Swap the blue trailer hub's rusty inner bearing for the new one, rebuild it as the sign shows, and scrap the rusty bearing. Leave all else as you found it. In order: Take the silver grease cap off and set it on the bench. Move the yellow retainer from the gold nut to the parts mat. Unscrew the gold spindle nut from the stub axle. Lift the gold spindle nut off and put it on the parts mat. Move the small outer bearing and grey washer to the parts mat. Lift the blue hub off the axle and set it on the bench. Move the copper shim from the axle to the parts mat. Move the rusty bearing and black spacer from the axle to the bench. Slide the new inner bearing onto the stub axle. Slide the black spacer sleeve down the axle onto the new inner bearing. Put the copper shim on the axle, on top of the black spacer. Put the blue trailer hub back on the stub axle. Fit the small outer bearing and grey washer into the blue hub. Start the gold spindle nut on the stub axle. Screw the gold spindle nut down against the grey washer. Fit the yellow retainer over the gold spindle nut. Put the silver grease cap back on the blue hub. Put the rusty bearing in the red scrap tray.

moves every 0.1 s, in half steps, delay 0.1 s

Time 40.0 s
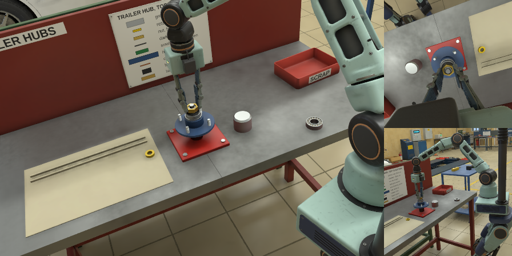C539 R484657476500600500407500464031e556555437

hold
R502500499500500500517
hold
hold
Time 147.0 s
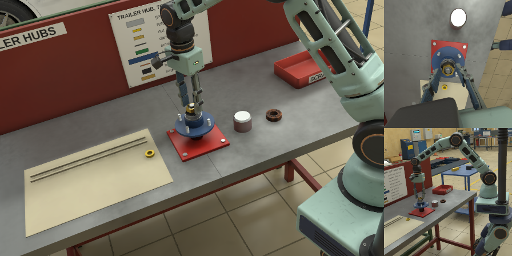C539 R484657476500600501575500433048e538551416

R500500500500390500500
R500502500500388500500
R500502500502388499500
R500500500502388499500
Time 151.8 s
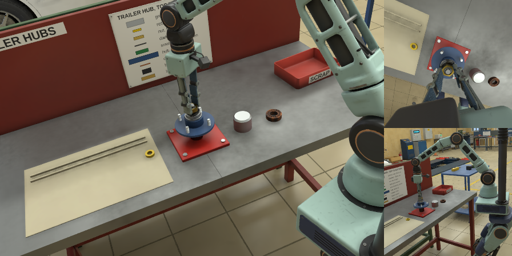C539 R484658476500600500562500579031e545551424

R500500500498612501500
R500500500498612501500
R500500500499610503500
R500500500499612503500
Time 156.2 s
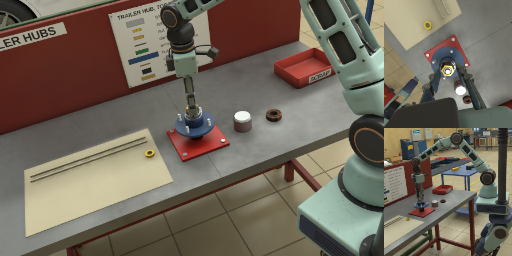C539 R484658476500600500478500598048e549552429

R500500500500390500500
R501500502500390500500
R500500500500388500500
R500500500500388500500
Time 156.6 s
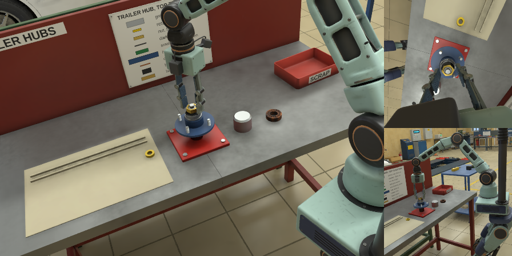C539 R484658476500600500413500550048e553554434

R500500500502390499500
R500500500502388499500
R502502499500388500500
R500502500500396500500
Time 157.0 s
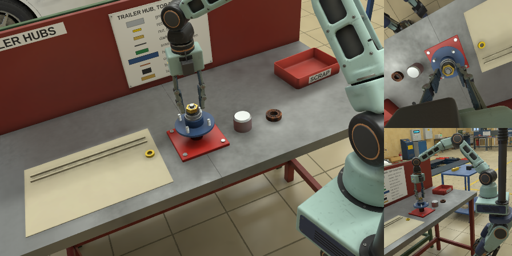C539 R484658476500600501405501469048e557556439

R500500500500436500500
R500500500500478500500
hold
hold
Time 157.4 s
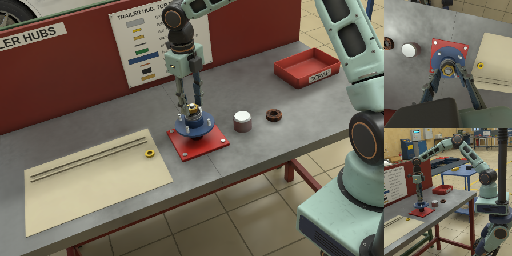C539 R484658476500600500432500427048e559558442

R500500500500502500460
R500500500500500500460
R500500500500500500460
R500500500500500500461
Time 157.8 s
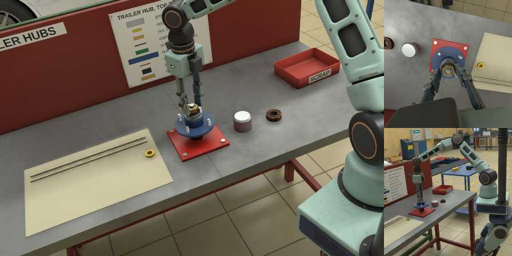C539 R484659476500600500432500427039e559558442

hold
hold
R501500502500508500500
R501500502500548500500
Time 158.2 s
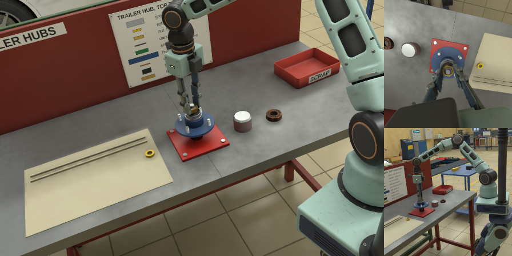C539 R484659475500600500432500427031e559558442

R501500502500588500500
R501500502500608500500
R501500502498612501500
R501500502498612501500
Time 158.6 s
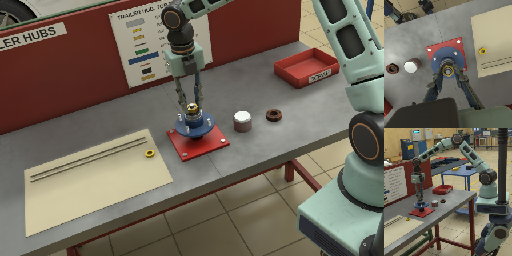C539 R484659475500600500404500473031e556556439

R501500502498612501500
R501500502500612500500
R501500502500612500500
R501500502498610501500
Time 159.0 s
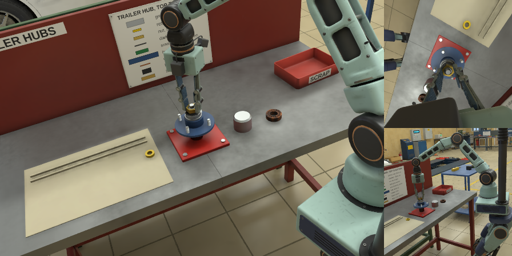C539 R484659475500600500416500554031e552553433

R501500502498612501500
R501500502500612500500
R501500502500612500500
R501500502500612500500
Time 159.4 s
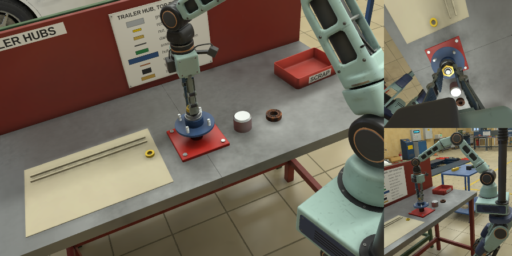C539 R484659476500600500484500599031e548552429

R501500502501612502500
R501500502501612502500
R500500500498610501500
R500500500498610501500
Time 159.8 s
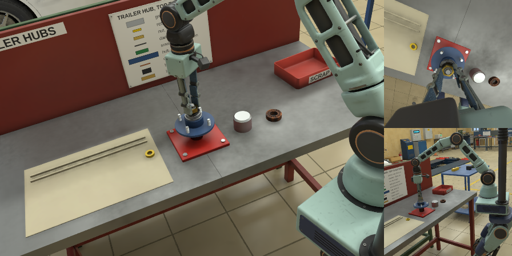C539 R484659476501600500563499578031e545551424

R500500500499610503500
R500500500499610503500
R500500500499612503500
R500500500499612503500
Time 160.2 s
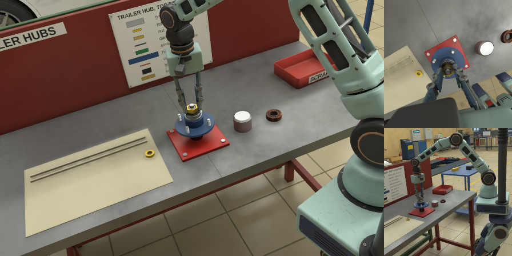C539 R484659476501600500600499506031e541551420

R500500500499612503500
R500500500501610502500
R500500500501612502500
R500500500501612502500
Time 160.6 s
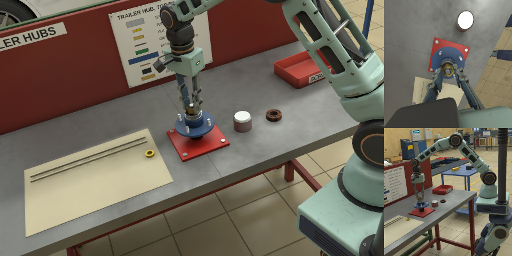C539 R484659476501600500571499430031e537552416

R500500500501610502500
R500500500501612502500
R500500500501612502500
R500500500501612502500
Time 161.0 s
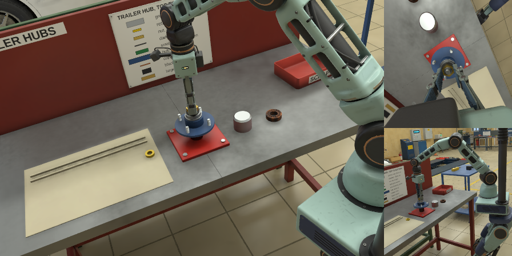C539 R484659476501600500496500400031e533553412

R500500500501604502500
R500500500501566502500
hold
hold
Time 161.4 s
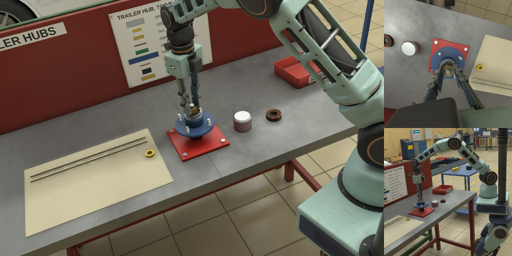C539 R484659476501600500433500426031e529554409

R500500500501500502500
R500500500501500502517
hold
hold
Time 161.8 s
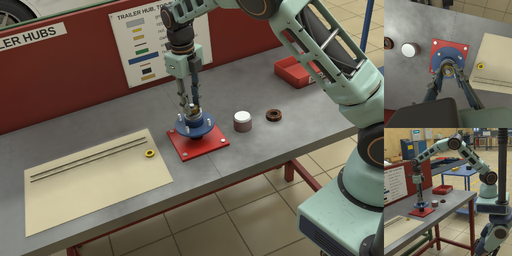C539 R484659476500600500432500427036e529554408

hold
R500500500500492500500
R500500500500454500500
R500500500500412500500
